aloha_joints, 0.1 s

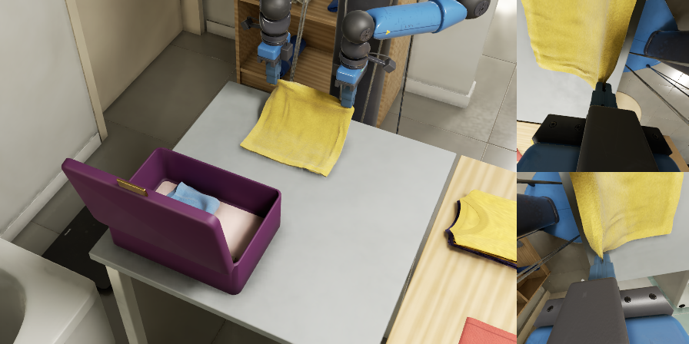R joints -34 -25 125 -1 -98 -59, 251 -104 107, 2 0 -100, 100 5 2, 4. L joints -35 -27 126 -1 -98 -52, 239 107 108, 2 0 -100, -100 -6 -2, 4. Torso joints 775. Base. Camera 1448 541 1225, -58 -34 -74, -50 87 0
[-0.617, -0.467, 2.196, -0.014, -1.713, -0.901, 0.04, -0.591, -0.437, 2.174, -0.013, -1.718, -1.030, 0.04, 0.775, 0.000, 0.000, 0.000]

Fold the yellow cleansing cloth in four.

[-0.620, -0.466, 2.220, -0.014, -1.741, -0.899, 0.04, -0.590, -0.433, 2.200, -0.012, -1.750, -1.031, 0.04, 0.775, 0.000, 0.000, 0.000]
